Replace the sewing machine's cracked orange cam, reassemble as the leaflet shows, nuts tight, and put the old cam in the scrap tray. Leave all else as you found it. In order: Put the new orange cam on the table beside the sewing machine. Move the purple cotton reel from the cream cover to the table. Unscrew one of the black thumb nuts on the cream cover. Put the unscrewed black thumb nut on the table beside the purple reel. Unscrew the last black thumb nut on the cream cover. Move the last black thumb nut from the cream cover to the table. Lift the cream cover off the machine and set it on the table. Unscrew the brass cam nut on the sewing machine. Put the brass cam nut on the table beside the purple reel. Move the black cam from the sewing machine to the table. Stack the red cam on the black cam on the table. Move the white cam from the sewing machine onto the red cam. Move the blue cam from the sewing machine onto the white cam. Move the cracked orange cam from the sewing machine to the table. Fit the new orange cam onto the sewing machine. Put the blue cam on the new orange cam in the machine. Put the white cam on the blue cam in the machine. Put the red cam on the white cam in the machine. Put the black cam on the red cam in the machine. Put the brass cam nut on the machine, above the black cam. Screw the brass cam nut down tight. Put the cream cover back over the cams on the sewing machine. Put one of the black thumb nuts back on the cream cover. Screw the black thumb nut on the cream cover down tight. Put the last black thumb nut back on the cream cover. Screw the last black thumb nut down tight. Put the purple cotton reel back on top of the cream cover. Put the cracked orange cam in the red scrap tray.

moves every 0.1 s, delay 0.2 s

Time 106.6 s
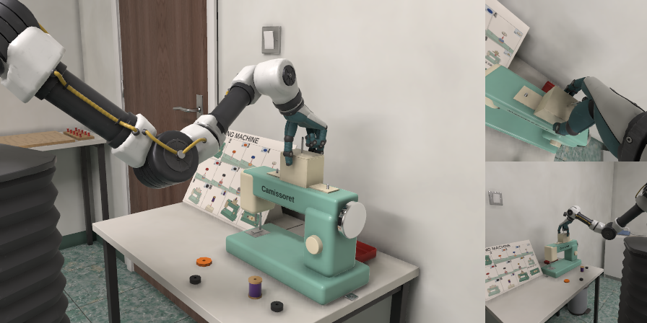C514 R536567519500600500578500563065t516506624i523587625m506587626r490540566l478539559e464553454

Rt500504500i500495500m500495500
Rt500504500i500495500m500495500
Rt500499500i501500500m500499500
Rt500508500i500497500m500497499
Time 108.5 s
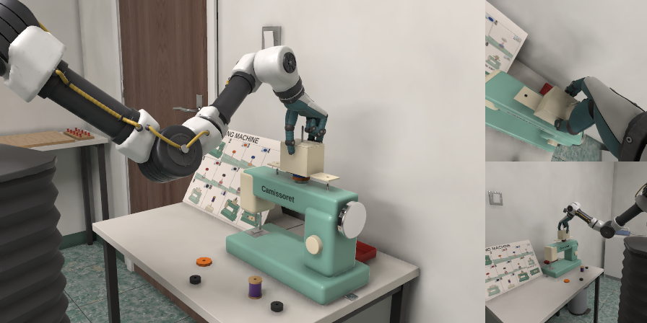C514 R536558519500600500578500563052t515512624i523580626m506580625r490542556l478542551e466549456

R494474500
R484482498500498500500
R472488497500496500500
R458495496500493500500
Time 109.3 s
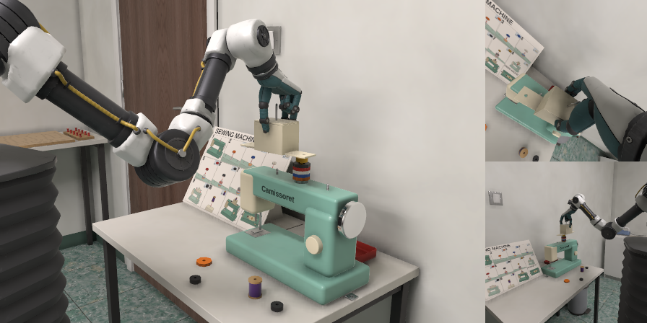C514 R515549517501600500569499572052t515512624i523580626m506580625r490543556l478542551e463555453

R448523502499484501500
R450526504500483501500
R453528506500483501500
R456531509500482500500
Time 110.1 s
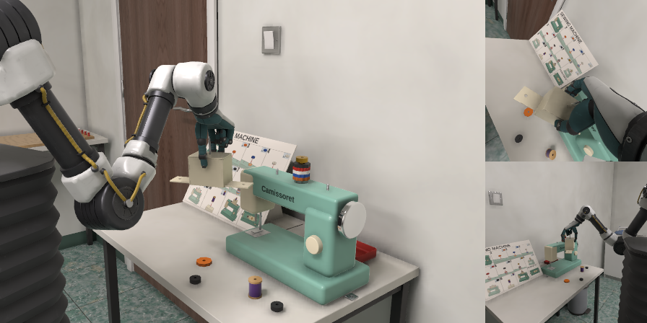C514 R477573522501600500527500596052t515512624i523580626m506580625r490543556l478542551e435574449

R474539526500482500500
R479539530500482500500
R484538533500483500500
R489537536500484500500
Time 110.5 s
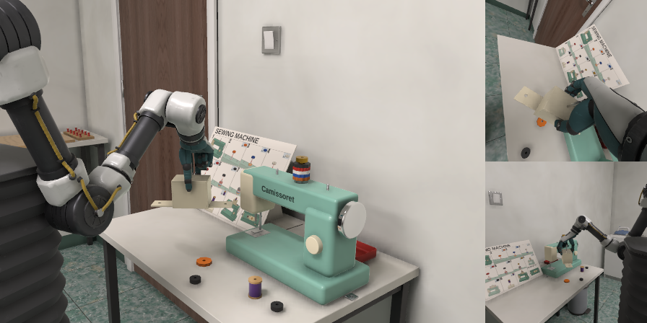C514 R466590532500600499501501600052t515512624i523580626m506580625r490543556l478542551e422576455

R494535537501485500500
R500533539501486500500
R503532540501488500500
R505530534501490499500
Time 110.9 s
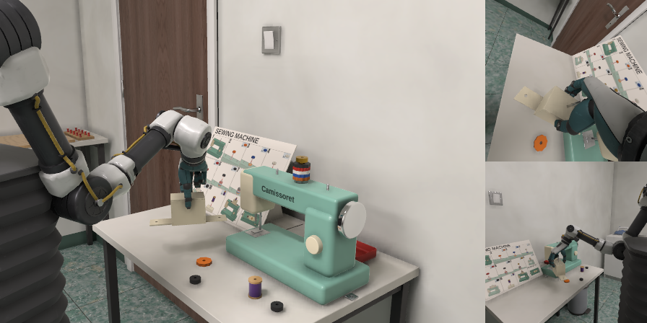C514 R463607548500600499478501598052t515512624i523580626m506580625r490543556l478542551e422572465

R505528525501493499500
R503526513
R502523504
R501517499
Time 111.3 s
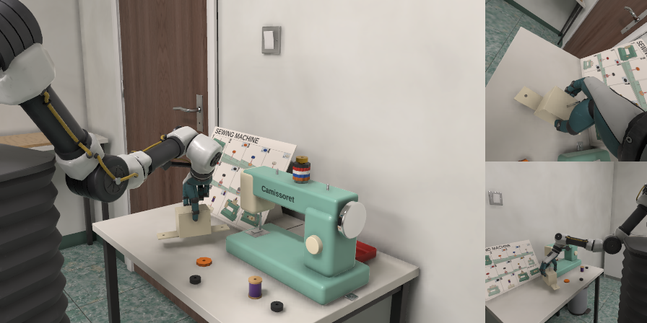C514 R465620559500600499468501595052t515512624i523580626m506580625r490543556l478542551e427565475

R501509499t500522496i499488498m501489498
R500503500
hold
hold
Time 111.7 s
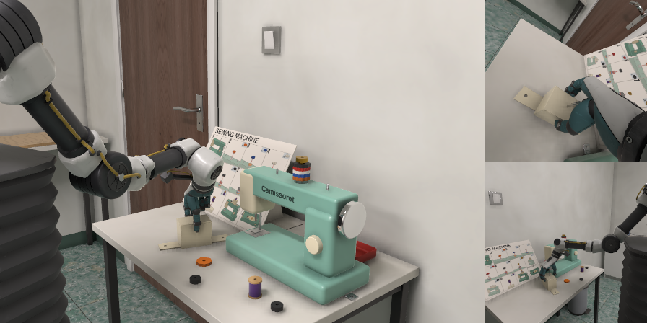C514 R466626559501600500468500595052t514512624i524579625m507580625r490543556l478542551e428565475

hold
R498498499t501512499i499494499m500494499
Rt501500500i499500500m500499500
Rt500498500i500502500m500502500
Rt500496500i500504500m500504500
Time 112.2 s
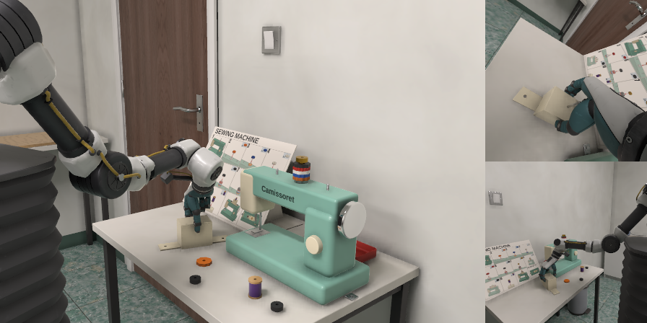C514 R465626559501600500468500595054t514511624i523580625m507580625r490543556l478542551e428565475

Rt500491500i500511500m500511500r500499502l500499501
Ri500509500m499509500r500496504l501498505
Rt501496500r500499505l500499504
Rm499501500r500499503l501498504
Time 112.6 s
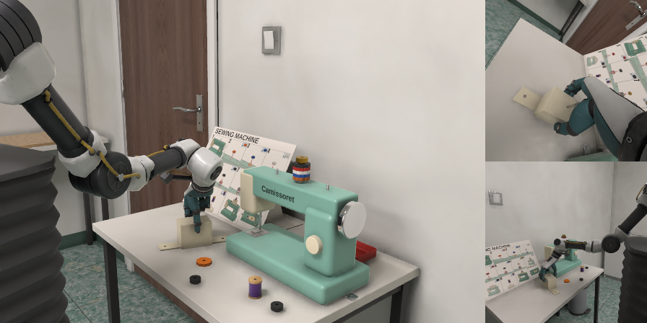C514 R465626559501600500468500595071t514503624i523589625m507589626r490542558l478541552e428565475

Rr500501504l500499504
Rl501499504
Rr500501503
Rr500500502
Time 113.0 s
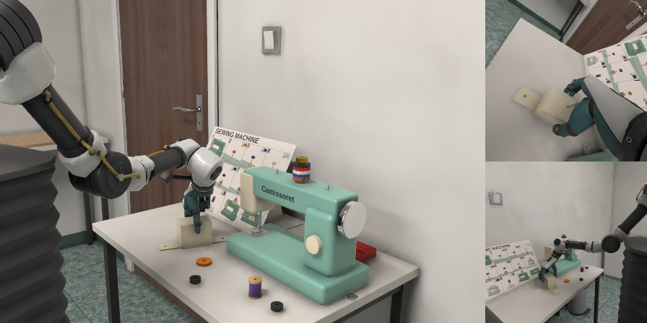C514 R465626559501600500468500595073t515503624i523590625m506590626r490541563l478539558e428565475

R499496500l500500501
R499493500r500499501
R499487500r500499501
R499481499
R499479499r500499501
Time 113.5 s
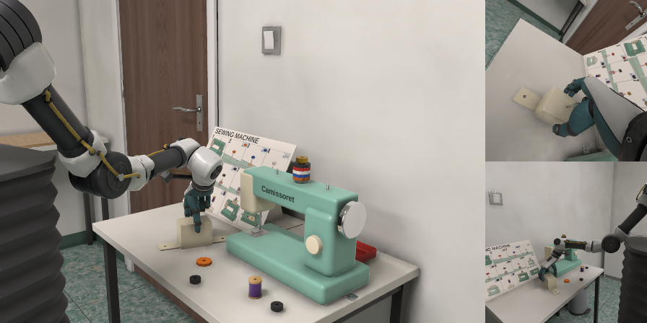C514 R466624559501600500468500595073t515503624i523590625m506590626r490541565l479539559e428565475

R499483500500499500500
R499490500
R499495500
hold
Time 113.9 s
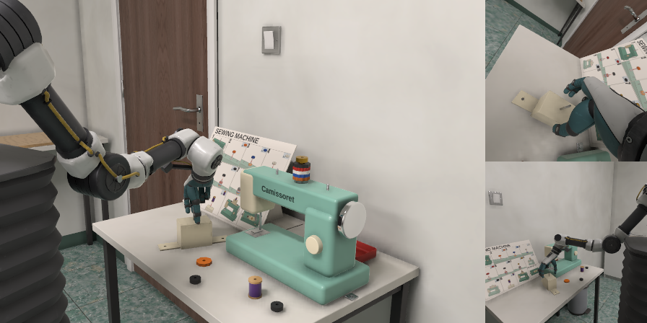C514 R466618559501600500467500595073t515503624i523590625m506590626r490540566l479539559e427565475

hold
R500491498500502500500t500513500i500488500m500488500
R501483495500503500500
R505471489500507499500t500512500i500488500m500488500
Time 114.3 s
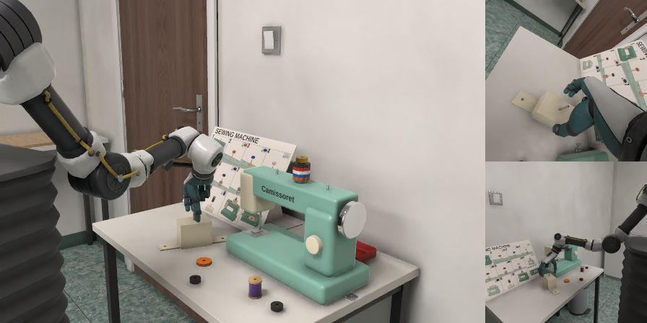C514 R466616559501600500468500595068t515505624i523588625m506588626r490540566l479539559e427566474

R509463483500510500500t500502500i500499500m500499499
R514456478500514500500t501508500i500496500m500496499r500501498l500500499
R518454475500516500500t500503500i500498500m500498500r500501500l501500500
R522455474499518500500t500505500i500496500m500495500
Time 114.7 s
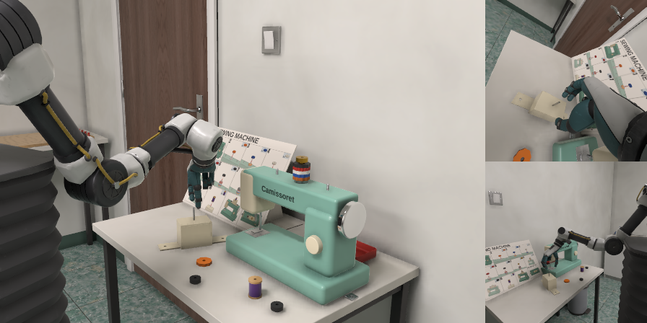C514 R470602552501600500482500598047t515516624i523578625m506578625r490540566l479539559e427569469

R524457473499519501500t500499500i500499500m500500501r500500501l500500501
R525461474500520500500t500499500m501500500
R526463475500520500500m500501500
R528465476499520500500
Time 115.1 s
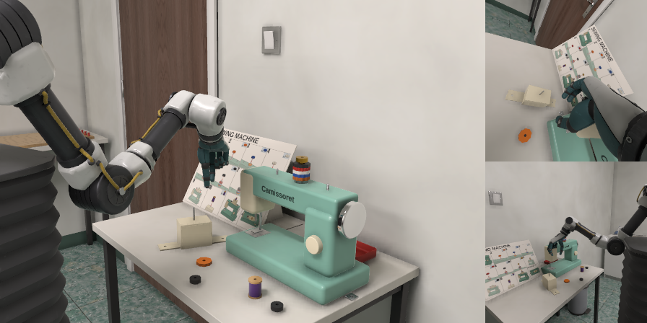C514 R481583540501600500513500599042t515519624i523575625m507576625r490541566l479539560e433570463

R531466476499520500500
R533469477500520500500
R535471477500520500500
R539472478500520500500
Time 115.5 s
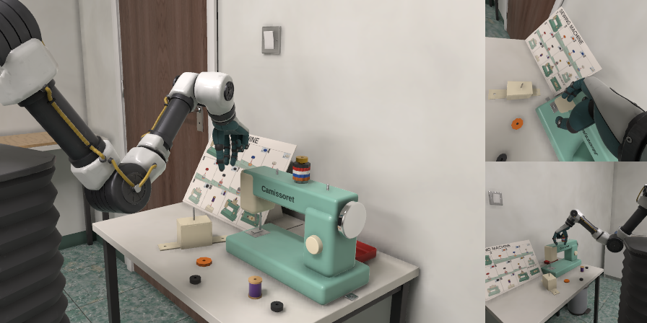C514 R493572532500600500537500593042t515518624i523575625m506576625r490541566l479539560e444567458

R542474479500519500500
R546477480500519500500
R548481483500518500500
R551486486500516499500
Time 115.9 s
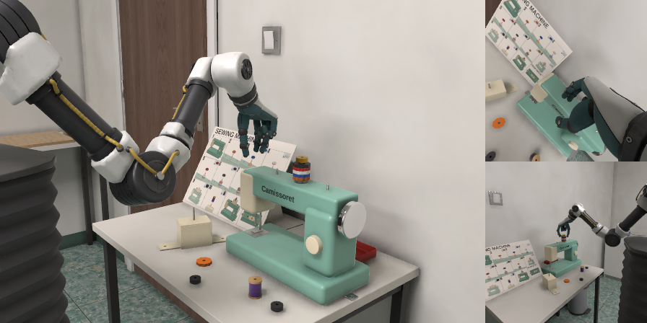C514 R511562523500600500561500579042t515518624i523575625m506576625r490541566l479539560e457560454

R550491490500514499500
R540498494500510499500
R528503497500507499500
R514512499
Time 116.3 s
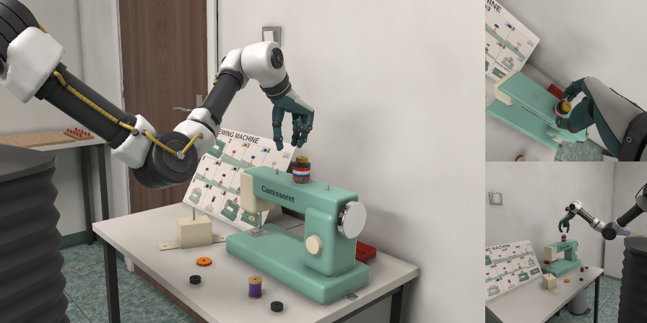C514 R532559519499600500576500565042t515518624i523575625m506576625r490541566l479539560e465551455

R504517500
R498517500
R498511500
R498505500
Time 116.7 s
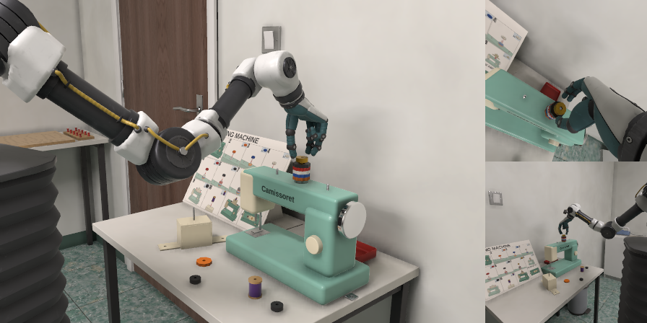C514 R536565519500600500578500563042t515518624i523575625m506576625r490541566l479539560e465552454

hold
hold
Rt500505500i500495500m500495500
hold
Rt500505500i500495500m500495500
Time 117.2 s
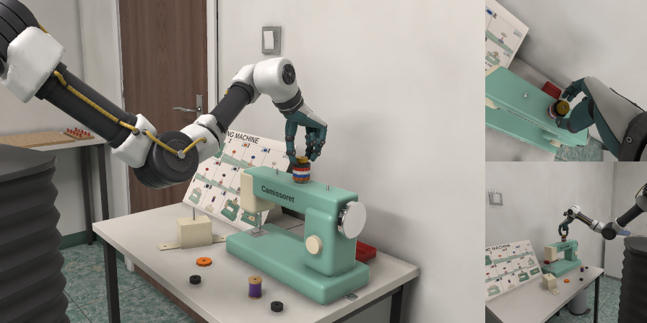C514 R536567519500600500578500563040t515519624i523574625m506575625r490541566l479539560e464553454

Rt500504500i500495500m500495500
Rt500504500i500495500m500495500
Rt500504500i500495500m500495500
Rt500504500i500495500m500495500
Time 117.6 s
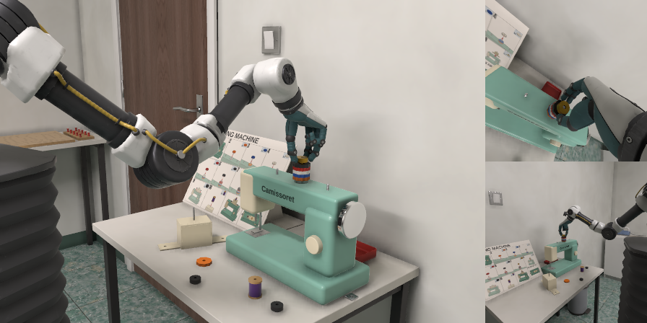C514 R536567519500600500578500563028t515525624i523567625m506568625r490541566l479539560e464553454

Rt500501500i500499500m500499500
Rt501512497i499494498m500495498r500500499l500500498
Rt502524492i498489496m500490495r500500497l501500497
Rt503531488i498485495m499486494
Ri498485495m499486494r500500497l501501497
Rt502527490r500500497
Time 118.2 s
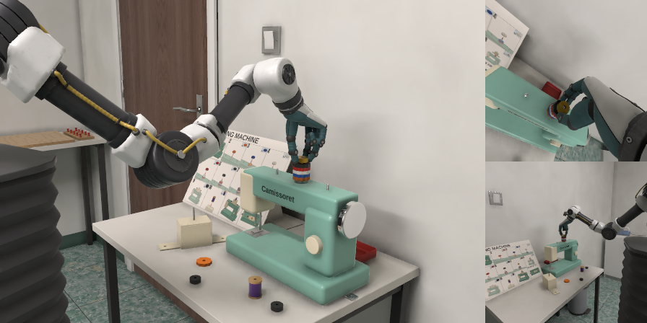C514 R536567519500600500578500563022t516528624i523565625m506565625r490541564l479539558e464553454

Rt501521494i499488497m500489496l501500498
Rr500500497l500500498
Rt500521493l500500498
R499498499500498500500r499500497l500500498
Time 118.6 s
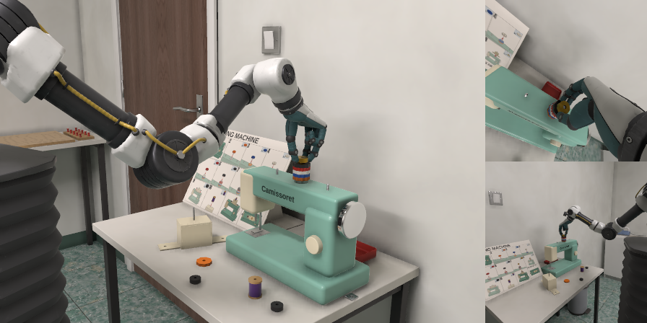C514 R536567519500600500578500563022t516528624i524565625m505565625r491541561l479539555e464553454

R499498499500496500500
R499498499500491500500r500501498l500501498
R499498499500485500500t501525491i498487495m500488495r500501498
R499498499500479500500t501527490i497486495m500487495
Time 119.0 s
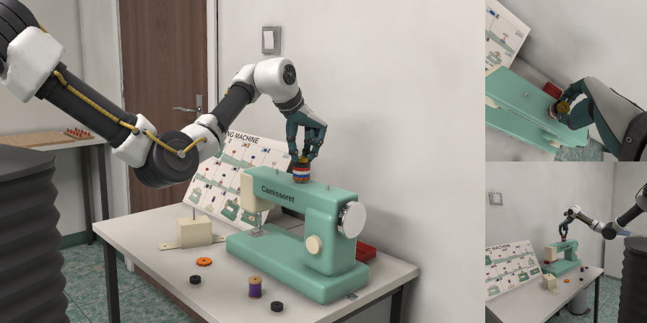C514 R536567519500600500574500567022t516528624i524564626m505565625r490540558l479540552e465552453

R499498499500475500500t501530488i497485494m500486494r500501499l500501499
R499498500500474500500
R498498500500473499500i497484494r500502499
R498498500501474500500
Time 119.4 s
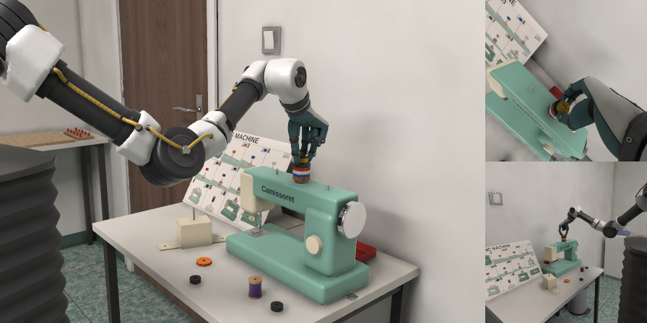C514 R536567519500600500552500585021t516529624i524565625m505564625r490542556l478541551e470549449

R498498500501477500500
R498498500500482500500
R498498500500487500500
R498498500500493500500
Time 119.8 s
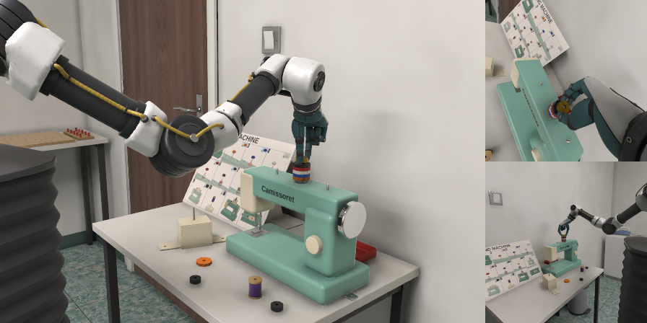C514 R536567519500600500520500598021t516529624i523565625m505564625r490543556l478541551e473544450

hold
R498498500500499500500
hold
hold
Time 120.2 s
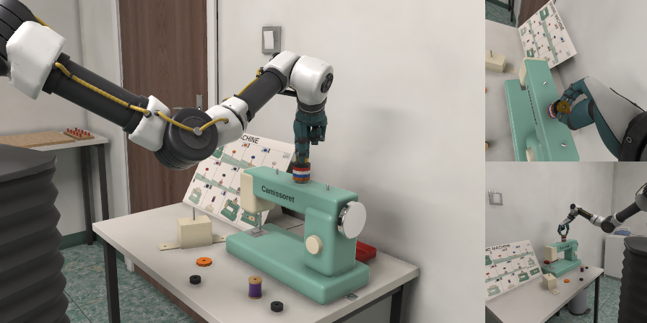C514 R536567519500600500511500599021t516529624i523565625m505564625r490543556l478541551e474542451

Rt499522492i498487496m500490496
Rt500508498i500496499m500497499
Rt500499500i500501500m500501500
Rt500497500i500504500m500503500
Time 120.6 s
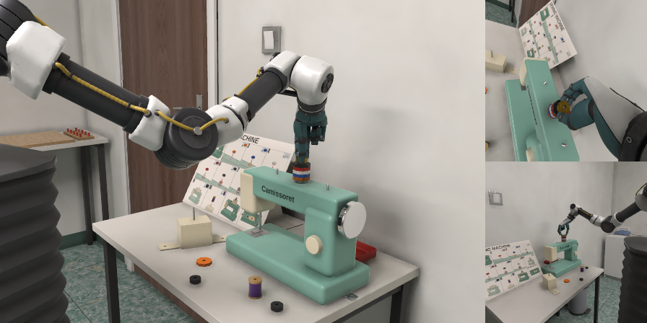C514 R536567519500600500511500599022t516528624i524565625m505564625r490543556l478541551e474542451

Rt500496500i500505500m500505500
Rt500490500i500511500m501511500r500498504l500500503
Rt499492500i500507500m501509500r500499504l500499503
Rt499495500r500498507l501498506
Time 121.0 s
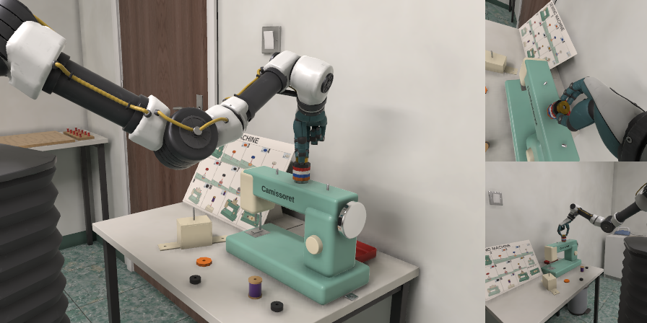C514 R536567519500600500511500599033t516523624i524571625m505570625r490543556l478541551e474542451

R499498499l500499504
Rr499500504l500500503
Rr500500502l500500502
Rr500500502
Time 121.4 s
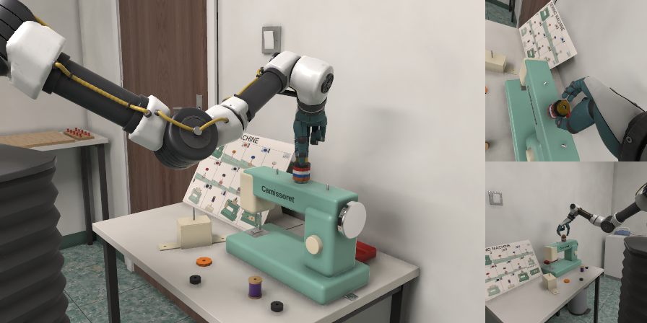C514 R536567519500600500511500599043t515518624i524575625m506576625r490541564l478540557e474542451

hold
Rl500500501
Rr500499501
R498498499500502500500
R498498499500505500500
R498498500500508500500l501499501
R498499500500512500500
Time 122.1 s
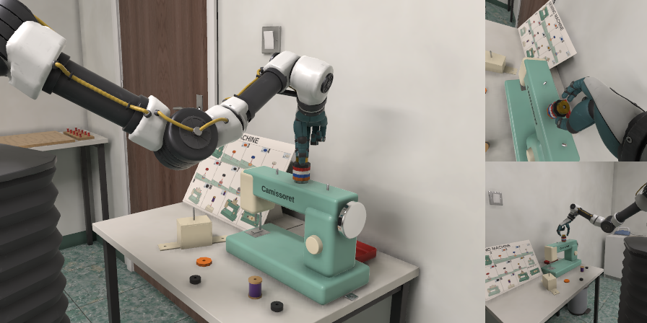C514 R536567519500600500514500599043t515518624i524575625m506576625r490540566l478540559e474543450

R498498500500515500500
R498498499500517499500
R499498500500518499500
R498499500500518500500
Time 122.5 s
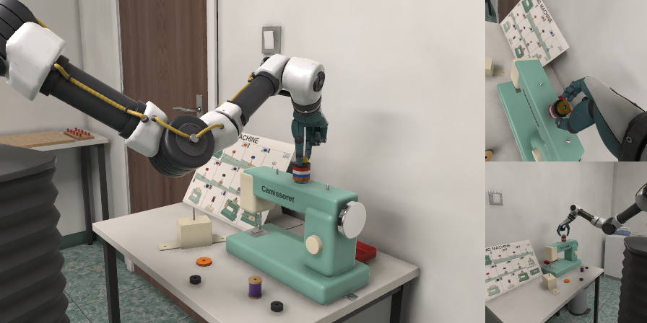C514 R536567519500600500533500594043t515518624i524575625m506576625r490540566l479539560e471546449

R498498500500518500500
R498498500500518500500
R499498500500517500500
R498498500500517500500
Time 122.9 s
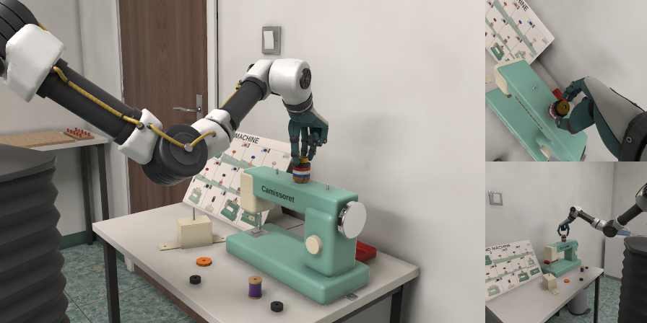C514 R536567519500600500557500582043t515518624i524575625m506576625r490540566l479539560e468550450

R498498499500516499500
R498498500499514499500
R499498499499510500500
R499498500500507500500
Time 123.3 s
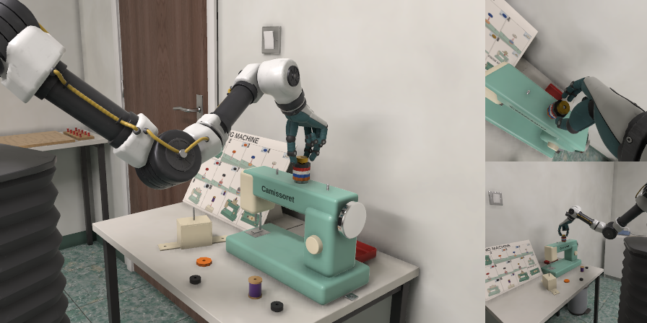C514 R536567519501600500574500567043t515518624i524575625m506576625r490540566l479539560e465553453

hold
hold
hold
Rt500505500i500496500m500496500
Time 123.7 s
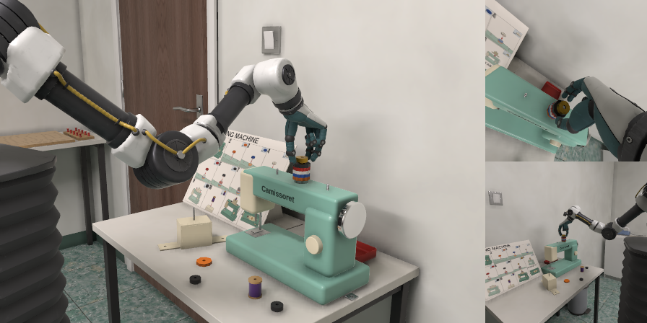C514 R536567519500600500578500562043t515518624i524575625m506576625r490540566l479539560e464553454

hold
Rt500505500i500496500m500496500
Rt500504500i500496500m500496500
Rt500504500i500496500m500496500
Rt500504500i500496500m500496500
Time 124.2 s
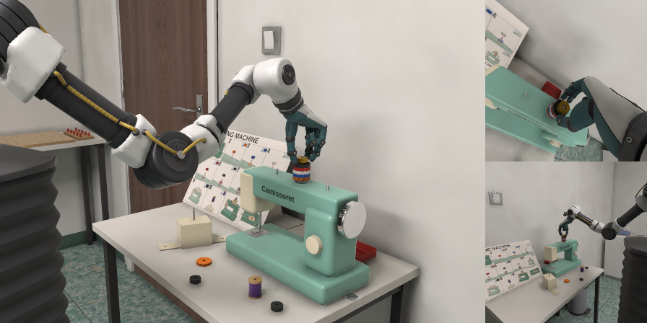C514 R536567519500600500578500563033t515523624i524571625m506571625r490540566l479539560e464553454

Rt500504500i500496500m500496500
Rt500499500i500496500m500496500
Ri500496500m500496500
Rt500507498i500497499m500498499
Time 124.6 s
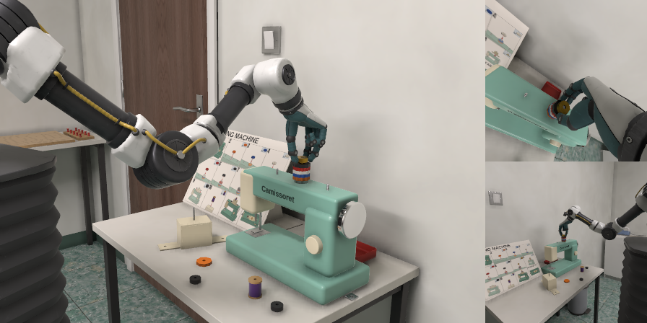C514 R536567519500600500578500563026t515526625i524566625m506566625r490540566l479539560e464553454

Rt502523493i499491497m500492496r500501498l500501498
Rt503536486i498484494m500485493r500500497l501500497
Rt504538484i497482494m499483493l501500497
Ri497482493m499483492r500500497l501500497
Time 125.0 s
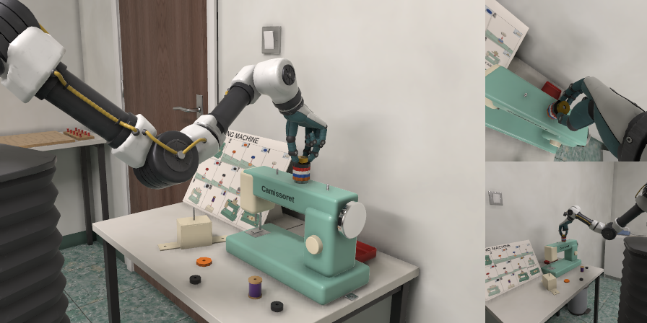C514 R536567519500600500578500563022t516528624i524565625m506565624r490540564l479539558e464553454

Ri496481493r500500497
Rm501484493r500500497l500500498
Rr500500497l500500498
hold
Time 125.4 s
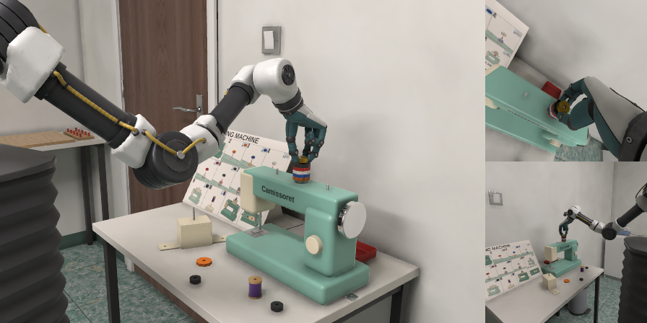C514 R536567519500600500578500563020t516529624i523565625m505564624r491540561l479539555e464553454

R498498500500498500500r500501497l500501498
R498498500500496500500
R498498500500491500500
R498498500500485500500t503536484r499501499l500501499
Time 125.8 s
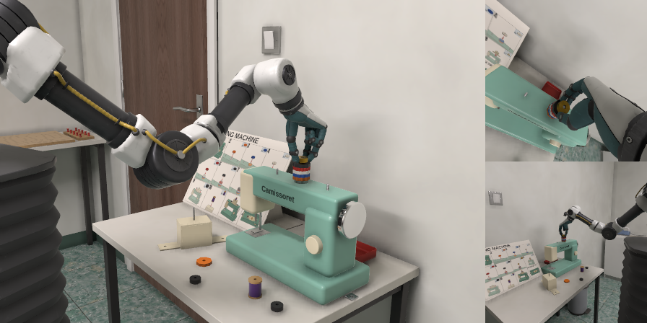C514 R536567519500600500576500565021t516528624i523565625m506564624r491540558l479540553e465553453

R498498500500479500500
R498498500500476500500
R499498500500474500500r500501499l500501499
R499498500500473500500
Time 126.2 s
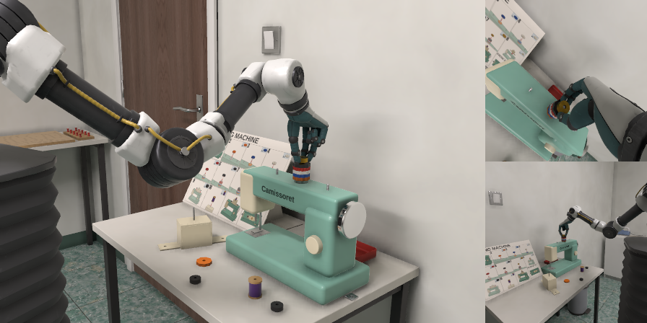C514 R536567519500600500556500583021t515528624i523565625m506564624r490541557l478541552e468550450

R498498499501475500500
R498498499501477500500r500502499
R498498499500482500500
R498498500500488500500
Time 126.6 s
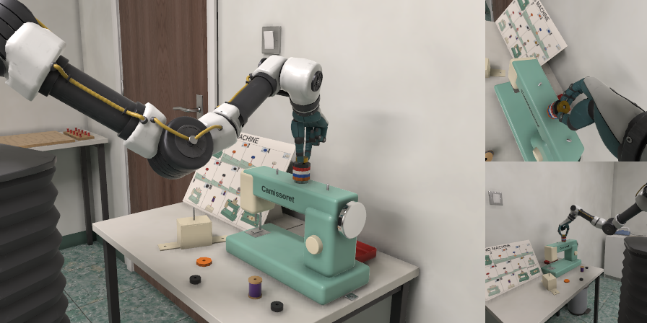C514 R536567519500600500520500598021t515529624i523565625m506564624r490543556l478542551e473545449

R498498500500493500500
hold
R498498500500499500500
hold
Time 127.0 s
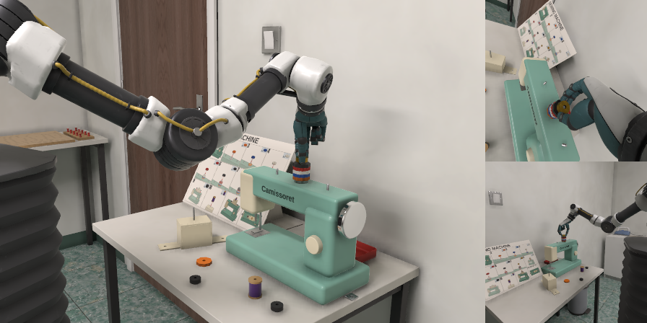C514 R536567519500600500511500599021t515528624i523564625m506564624r490543556l478542551e474542450

hold
Rt502520494i499490497m499492497
Rt501500500i500499500m500499500
Rt500498500i500502500m500502500
Rt500496500i499504500m501504500
Rt500490500i499511500m501511500r500499502l500499501
Rt500485500i500515500m500516500r500496504l500500503
Rt500490500i501510500m500511500r500499505l500499504
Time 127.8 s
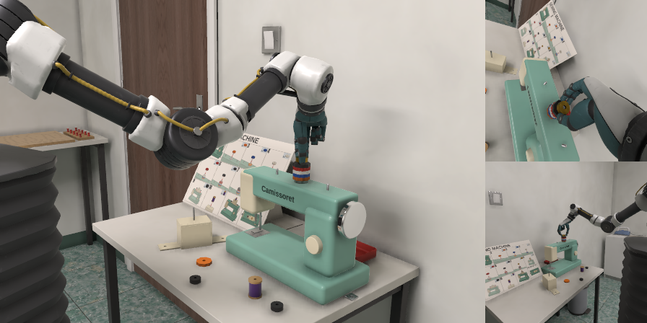C514 R536567519500600500511500599028t515525624i523568625m506567625r490543556l478542551e474542451

R499498499t500496500m500504500r500499503l501497504
Rr500501505l501498505
hold
Rt500501500
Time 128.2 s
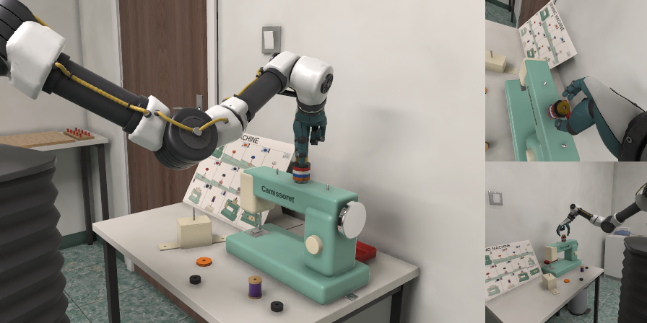C514 R536567519500600500511500599051t515513624i524580625m507580625r490541561l478539555e474542451

Rr500500502l500500502
hold
Rr500499501
R496498503r500499501
R492497510
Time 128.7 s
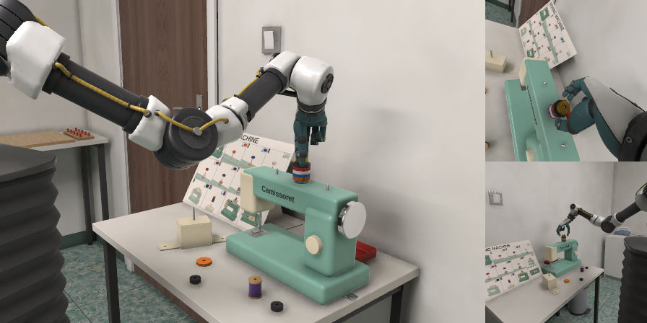C514 R536567519500600500511500599050t515514624i524580625m507579625r490541565l479539560e474542451

R493497513
R499497511
R505498507
R508498504
